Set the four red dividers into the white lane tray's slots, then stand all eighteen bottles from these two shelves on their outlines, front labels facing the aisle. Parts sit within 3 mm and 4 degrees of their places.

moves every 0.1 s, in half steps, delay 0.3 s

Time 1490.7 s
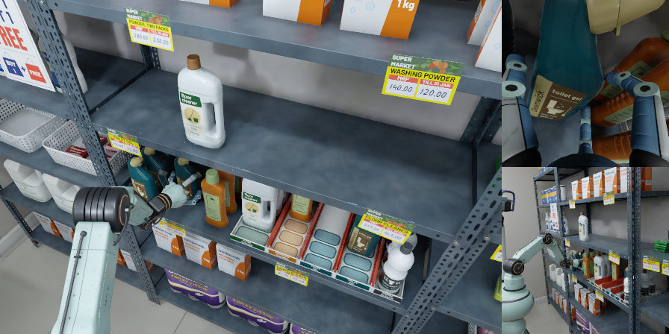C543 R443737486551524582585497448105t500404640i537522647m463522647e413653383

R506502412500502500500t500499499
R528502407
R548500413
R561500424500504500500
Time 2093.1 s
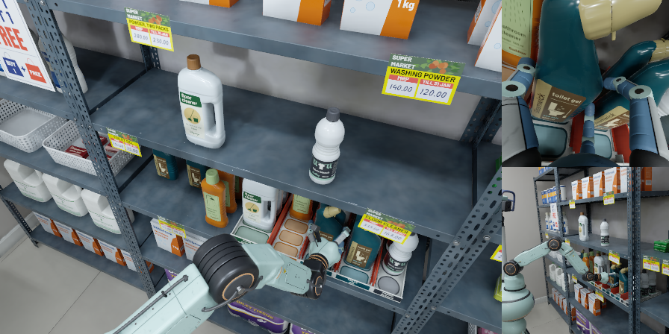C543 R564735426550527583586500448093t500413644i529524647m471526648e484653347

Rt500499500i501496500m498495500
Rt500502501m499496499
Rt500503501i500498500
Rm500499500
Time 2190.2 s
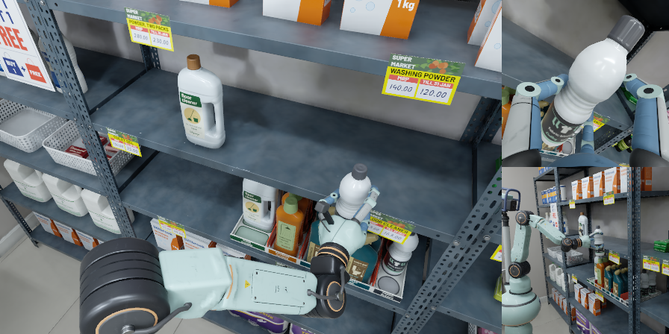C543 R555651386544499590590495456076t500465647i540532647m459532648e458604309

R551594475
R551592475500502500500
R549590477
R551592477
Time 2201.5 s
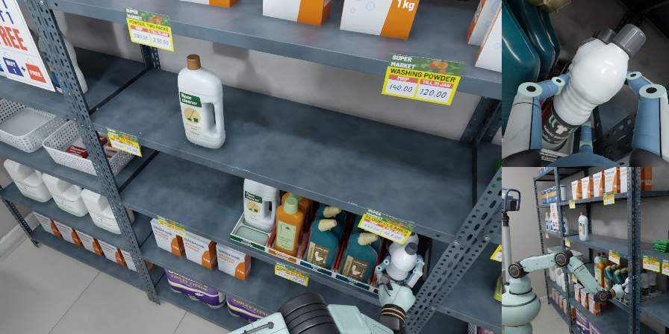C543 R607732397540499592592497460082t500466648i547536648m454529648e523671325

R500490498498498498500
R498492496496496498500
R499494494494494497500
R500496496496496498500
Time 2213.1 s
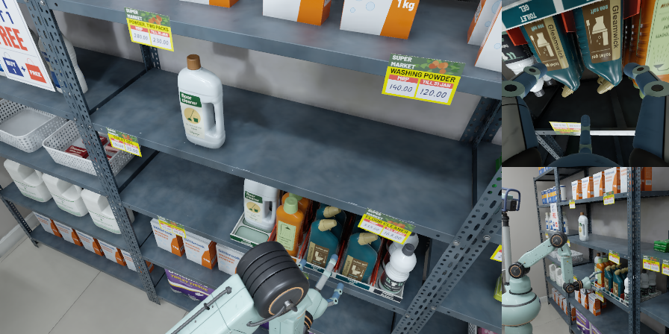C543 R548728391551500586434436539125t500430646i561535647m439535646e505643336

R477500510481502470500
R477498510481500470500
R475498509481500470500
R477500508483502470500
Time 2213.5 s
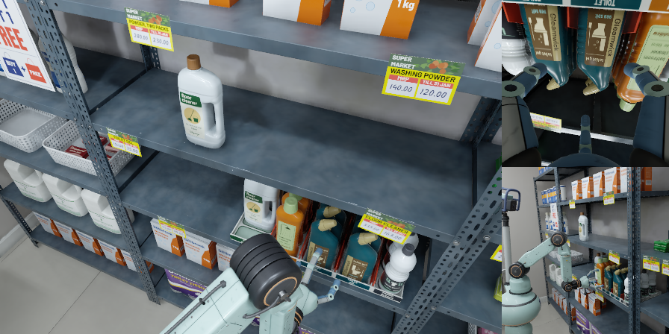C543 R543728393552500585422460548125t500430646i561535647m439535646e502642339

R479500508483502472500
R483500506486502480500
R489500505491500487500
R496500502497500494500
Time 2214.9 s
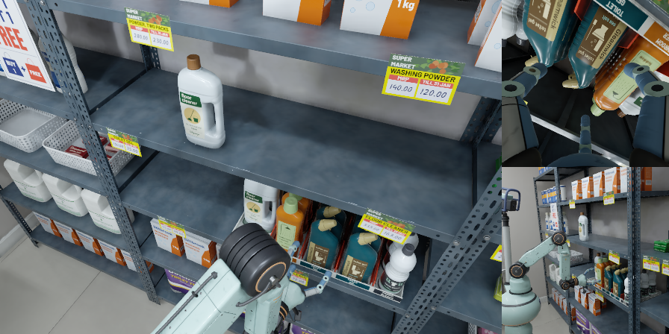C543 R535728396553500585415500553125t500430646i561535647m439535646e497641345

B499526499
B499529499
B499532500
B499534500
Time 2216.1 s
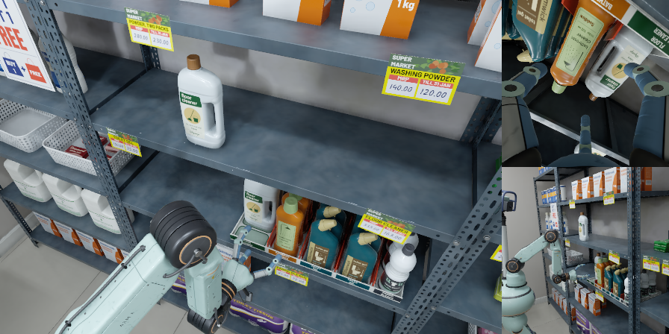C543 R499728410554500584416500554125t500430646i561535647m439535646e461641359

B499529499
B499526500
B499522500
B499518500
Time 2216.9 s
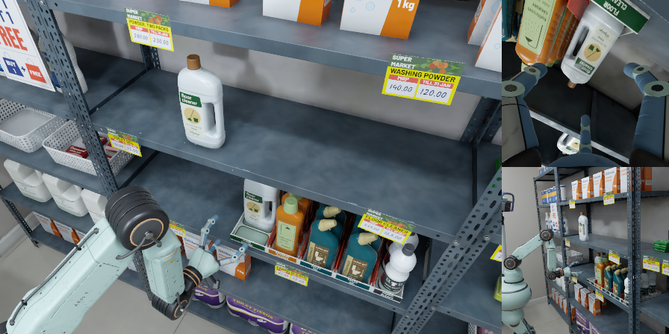C543 R475728419554500584416500554125t500430646i561535647m439535646e438641369

hold
R509500513
R516500534
R524500553
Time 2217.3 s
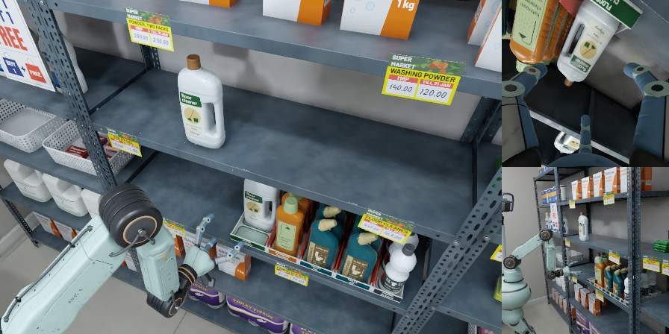C543 R473728421554500584416500554125t500430646i561535647m439535646e435641370

R531500562
R533500564
R532500560
R525498547500500500500
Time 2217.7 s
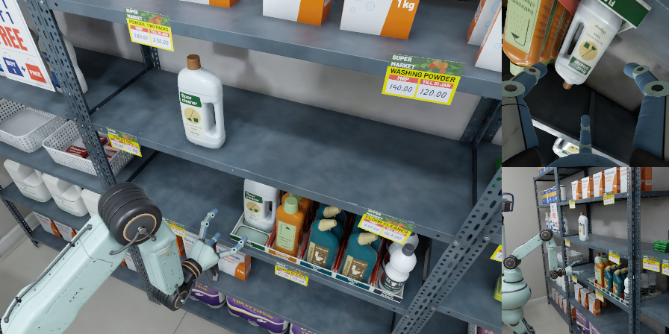C543 R476728427554500584416500554125t500430646i561535647m439535646e434642372

R517498530
R506500515
hold
hold
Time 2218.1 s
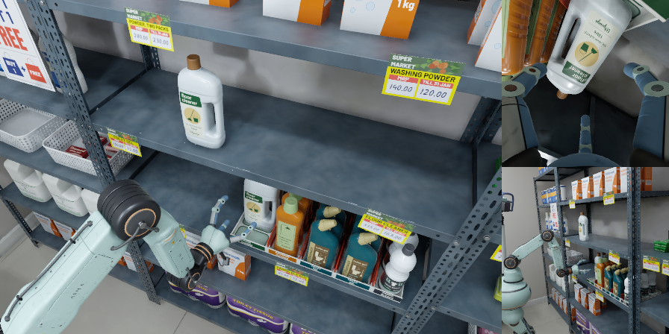C543 R483728440554500584416500554125t500430646i561535647m439535646e432644376

hold
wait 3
R510502519
R520502538
R525504551500502500500
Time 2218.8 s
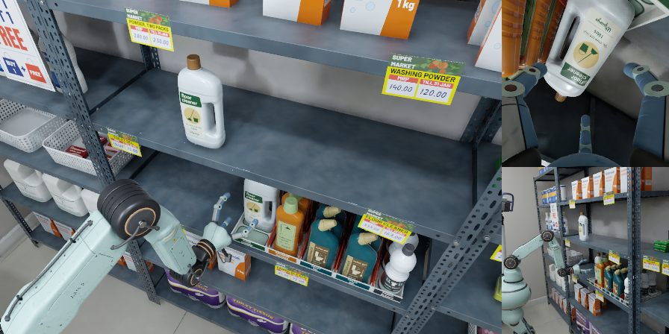C543 R484728442554500584416500554125t500430646i561535647m439535646e432644376

R528504553
R527502549500502500500
R525500543
R520500536
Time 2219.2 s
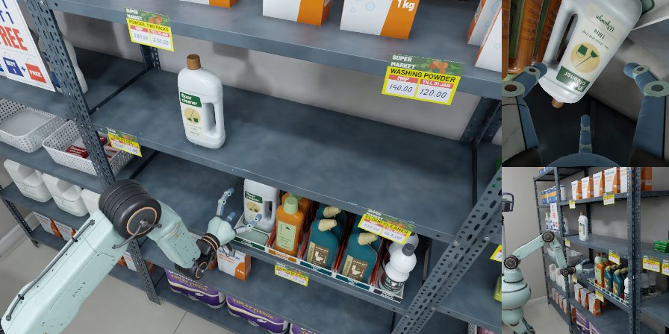C543 R488728449554500584416500554125t500430646i561535647m439535646e431647379

R519500530
R519500528
R517500524
R510500515
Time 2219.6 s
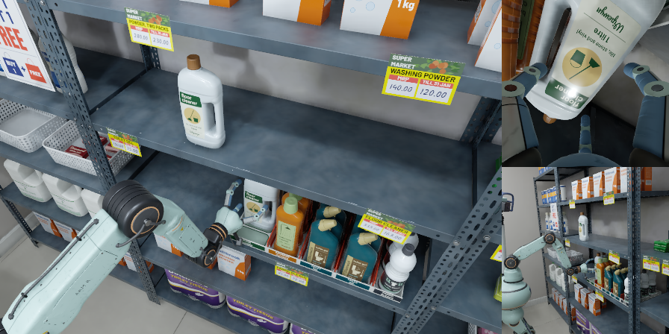C543 R493729459555500584416500555125t500430646i561535647m439535646e431651382

hold
hold
hold
hold
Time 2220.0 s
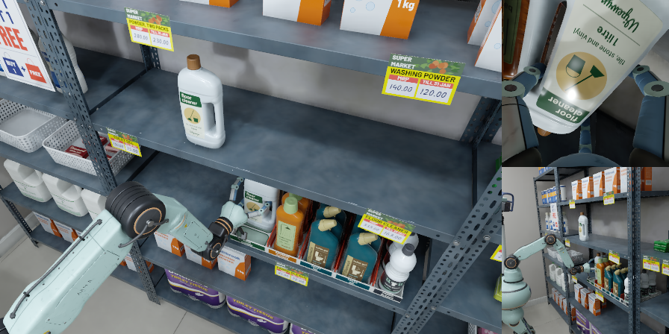C543 R497728464555500584416500555125t500430646i561535647m439535646e432653383

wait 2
Rt500515501i489493501m512493501
hold
Rt500515501i489494500m511493500
Rt500519500i490493499m510494499
Rt500523500i488490499m511492499
Rt500527500i487486499m512489499
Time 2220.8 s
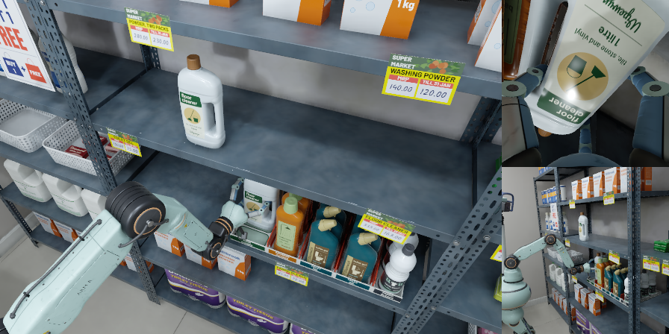C543 R497728464555500583417500555111t500435647i555533647m446532647e432653383

Rt500531499i485482499m514484499
Rt500531499m515480499
Rt500532498m514478499
hold
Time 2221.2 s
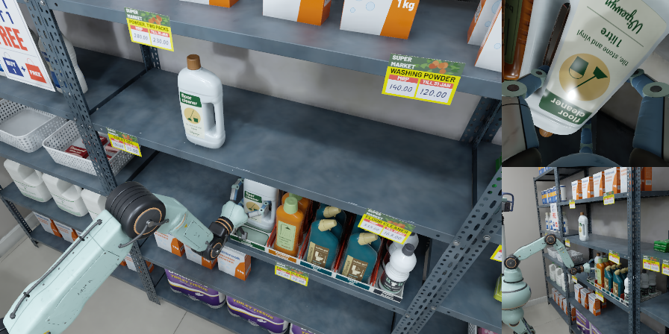C543 R497728464555500583417500555105t500438647i551533646m450532646e432653383

hold
R496496502
R494492501
R492488499
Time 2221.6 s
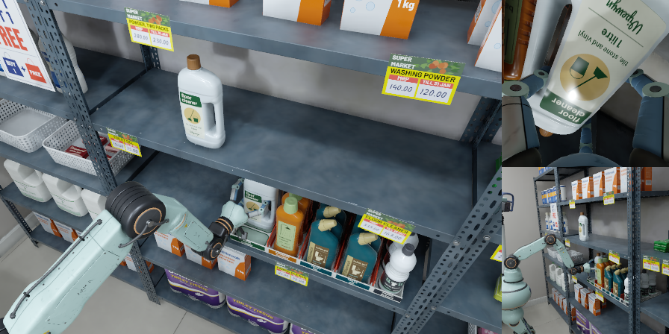C543 R497728464555500583417500555103t500439648i550532646m450531646e432653383

R492484499m503494500
Rm503490500
Rm504484499
Rt500528498i486480499m505479499
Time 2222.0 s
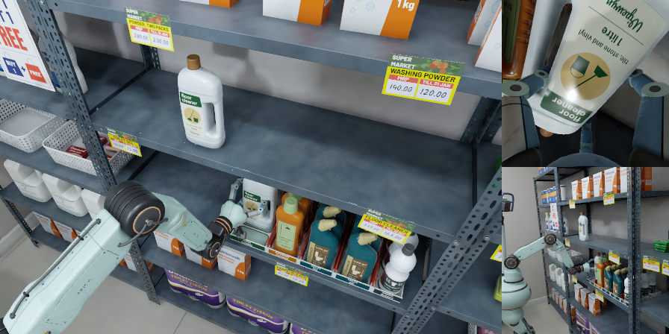C543 R496728464555500584416500555102t500440648i550532646m452532647e431652383

R500492498m507477499
Rm510476499
hold
R500492500
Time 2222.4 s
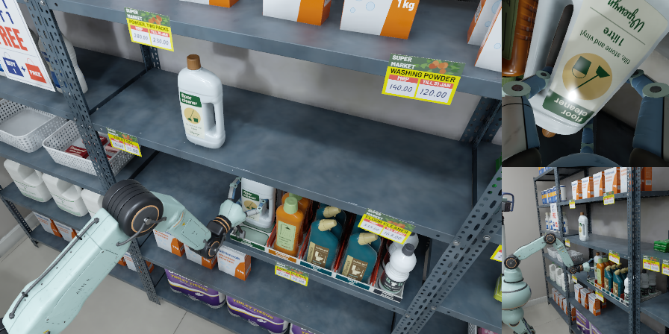C543 R496727464555500584416499555102t500442648i550533646m452535646e430651383

hold
R498494498498500498500
hold
hold
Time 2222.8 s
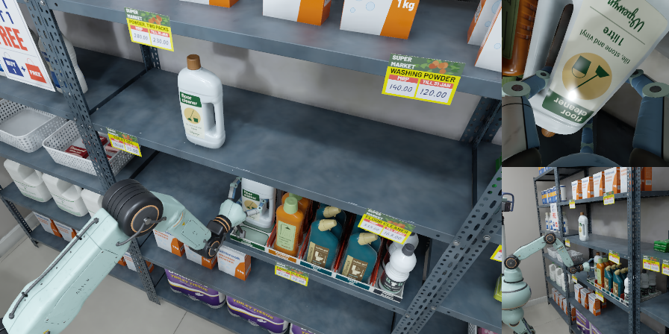C543 R496726464555500584416499555102t500441648i550533646m452534647e430651383

hold
R500496496500498500500
R499494494
R499494492498498500500
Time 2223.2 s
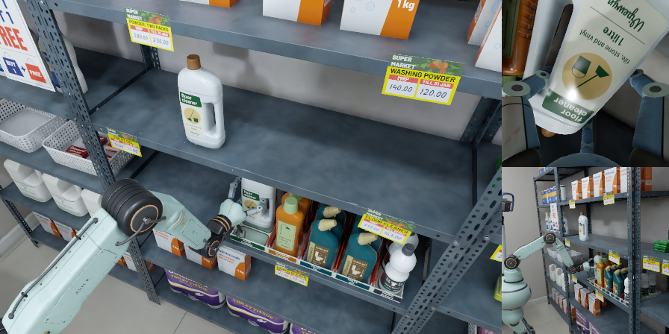C543 R496726464555501584416500555102t500441648i550533646m452534647e430650383

hold
hold
hold
hold
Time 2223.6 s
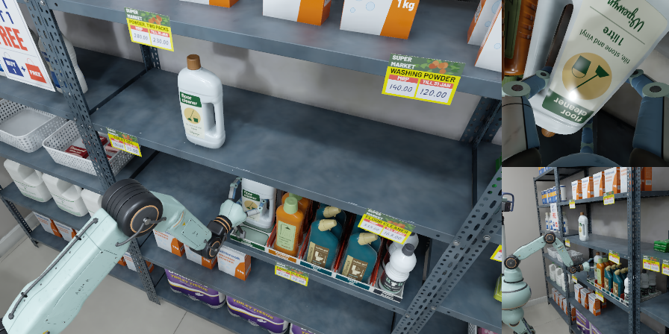C543 R496726463554501584416499554102t500441648i550533646m452534647e431650382

hold
hold
hold
hold
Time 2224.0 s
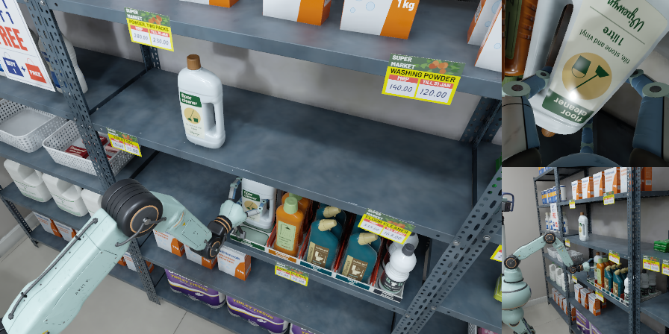C543 R496726463554502584416499554102t500441648i550533646m452534647e431650382

hold
R498494500
hold
hold
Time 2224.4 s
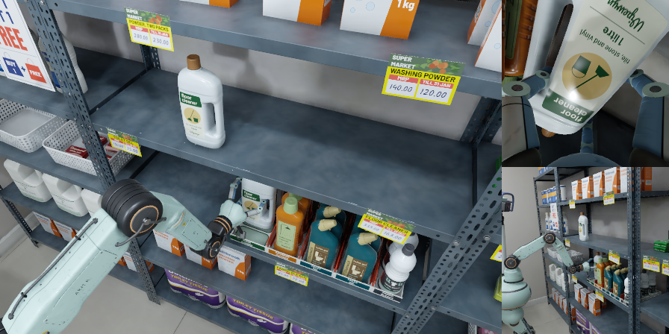C543 R496726463554502584416499554102t500441648i550533646m452534647e431650382

hold
R498498498
R496502500502500500500
R496504500
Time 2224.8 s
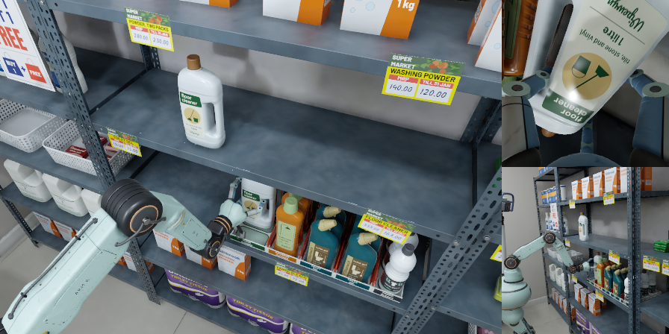C543 R496726463554502584416499554102t500441648i550533646m452534647e431649382

R498502500
R498500498
hold
R498498498
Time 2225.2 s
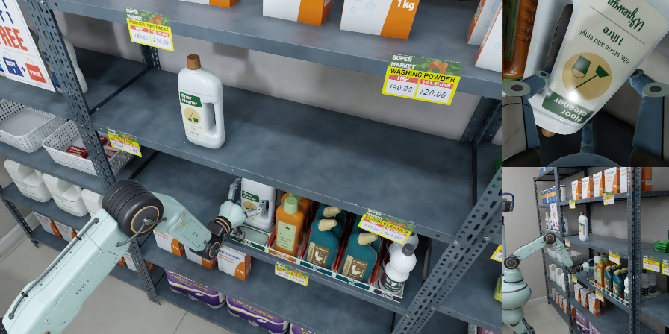C543 R495727463554501584416498554102t500441648i550533646m453534647e431650382

hold
hold
hold
hold
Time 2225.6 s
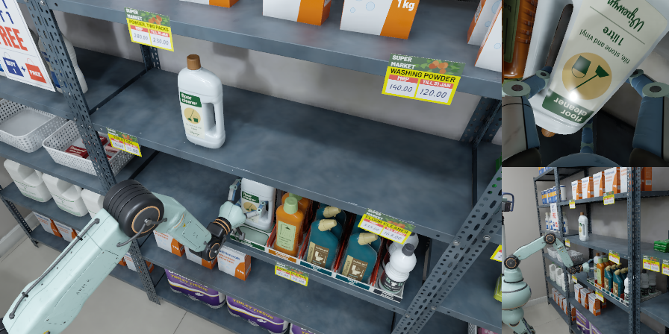C543 R495728463554501584416498554102t500441648i550533646m452534647e431651382

R500504500500498500500t500515500i492492500m500496500
R500506500t500499500i500500501m501500500
R496506502500500500500t500498500i502501500m498501500
R494504503t500496500i504501500m497500500
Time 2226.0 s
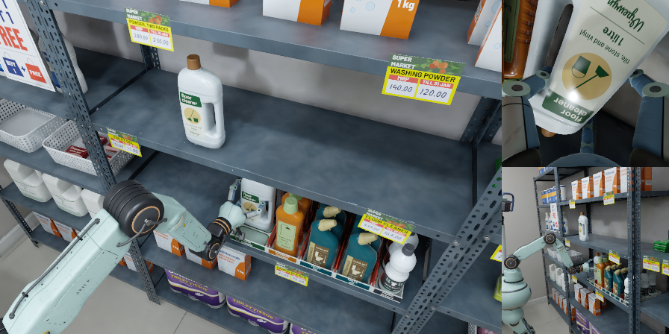C543 R495728463554501584416498554102t500441648i550533646m452534647e431651382

R494504503t500492500i510503500m490503501
R494504503t500491499i510502500m489502500
R494502503t500492498m491500500
R496500504i503499500
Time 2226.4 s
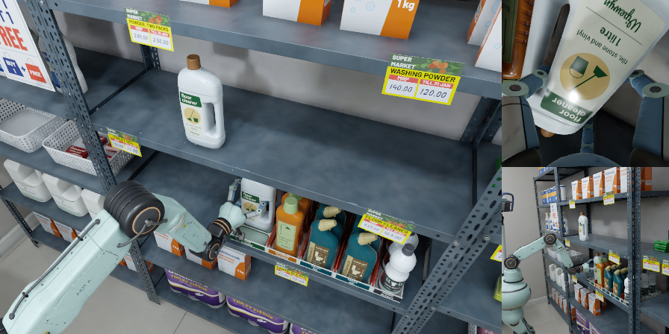C543 R495728463553501585415498553108t500436648i551534646m450535646e431652383

R498500502t500498498
Rt500500499m499499500
Rt500503500
Rt500503501
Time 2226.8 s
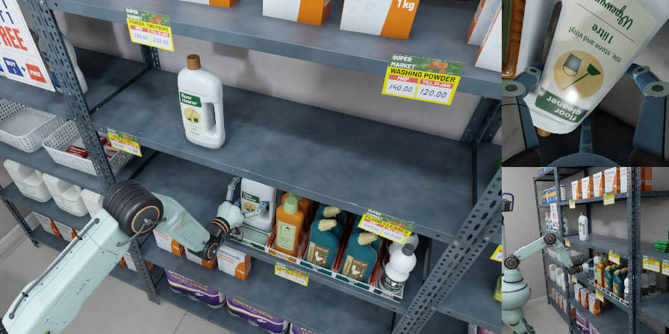C543 R493729464553501585415498553127t500427646i561536647m440536647e431652383

hold
hold
Rt500502501
R502500502
hold
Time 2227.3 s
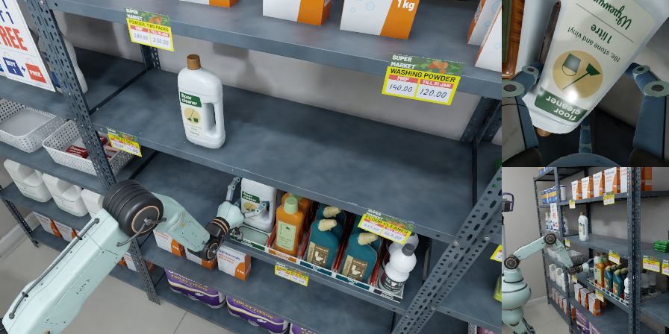C543 R493729464553501585415498553126t500428646i561536647m439535647e431652383

hold
Rt500502500
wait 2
R500500500
R500500498
R498500496
R497500492
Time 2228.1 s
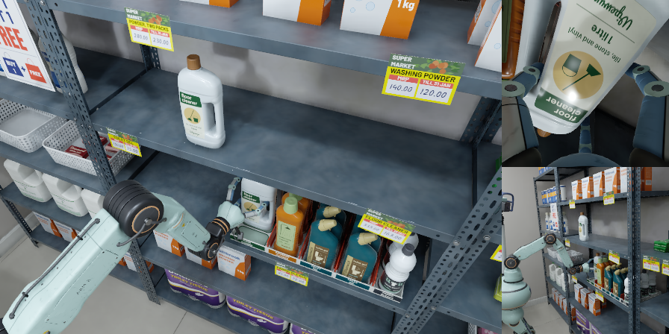C543 R494729464553501585415498553125t500429646i561536647m439535647e431652383

R495500489
R497498492
R498498496
hold
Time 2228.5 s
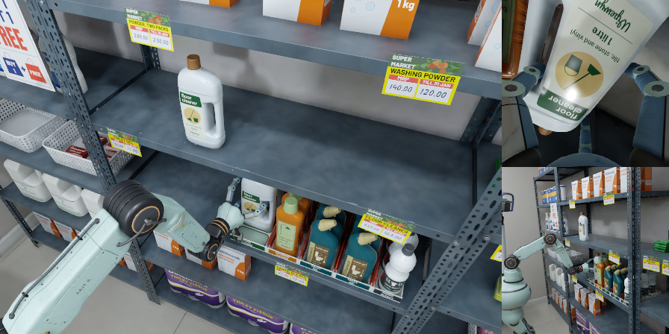C543 R493729463553501585415498553125t500430647i561536647m439535647e431652383

Rt500500501
Rt500499500
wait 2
R499500494
R495500489
R494500485
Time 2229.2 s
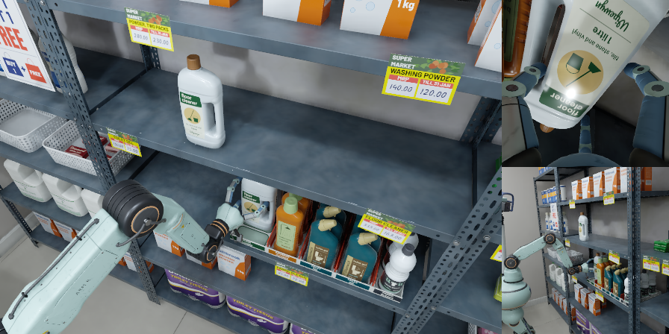C543 R493729462553501585415498553125t500429647i561536647m439535647e431651383

R494500485
hold
hold
R500500500
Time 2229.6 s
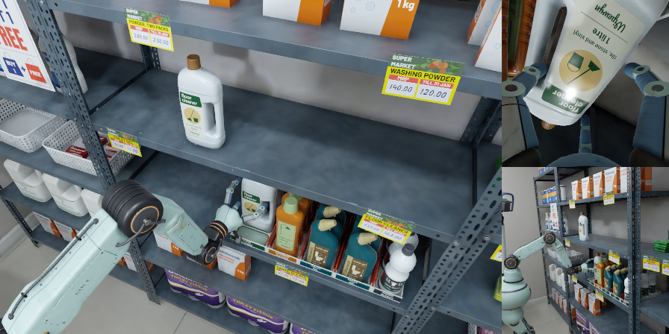C543 R492729460553501585415498553125t500429647i561536647m439535647e431650382

hold
R500500498
R497500492
R492500481
R487500472
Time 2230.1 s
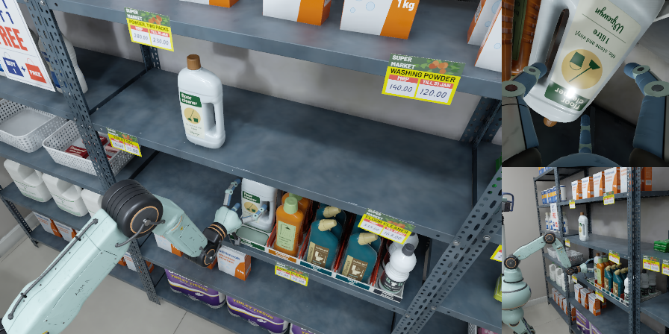C543 R492729459553501585415498553125t500429647i561536647m439535647e431650382

R485498472
R490500483
hold
R500500500
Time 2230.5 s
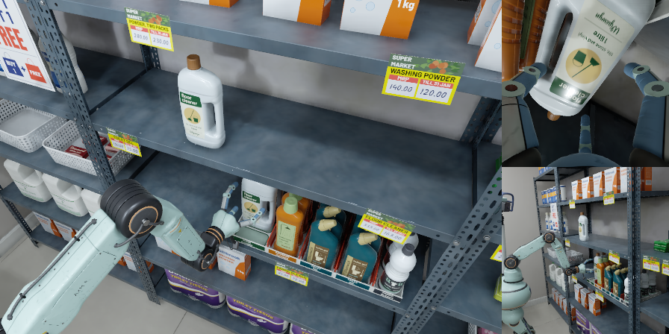C543 R490729455553501585415498553125t500429647i561536647m439535647e431649380

hold
R498496498
R489482489
R476464479
R463444468500498500500
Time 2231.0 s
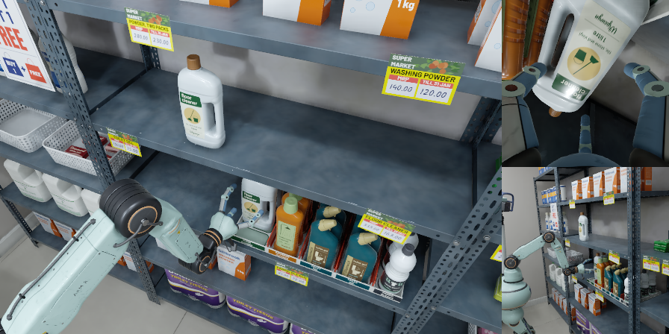C543 R488729453553501585415498553125t500429647i561536647m439535647e431648380

R452428461500496500500
R448418456500496500500
R448416456500496500500
R450416460500496498500
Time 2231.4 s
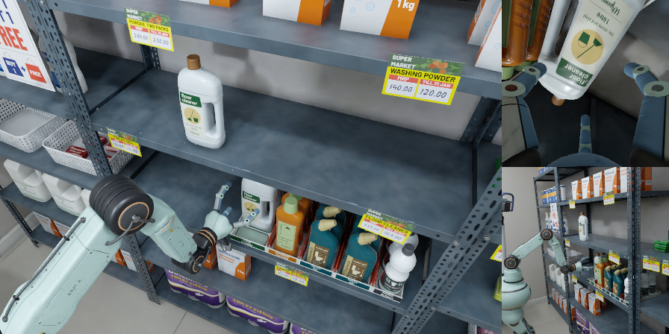C543 R483721448553501585415498553125t500429647i561536647m439535647e427640376

R452416465
R458420477500498500500
R465422490500498500500
R470420501
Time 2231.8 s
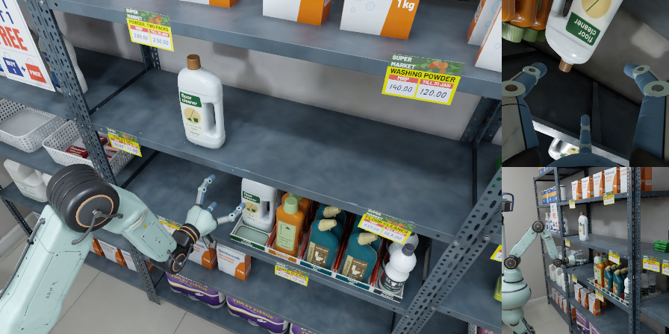C543 R472703439551501586414498551125t500429647i561536647m439535647e416622365

R469416509
R464408512500502498500
R460404512
R455402511500502500500
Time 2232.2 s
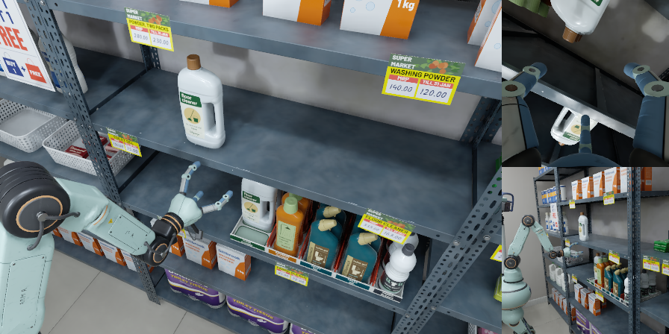C543 R464686436550501587413498550125t500429647i561536647m439535647e401610353

R453402509500504500500
R451402509
R451406509500502500500
R456410513500504500500
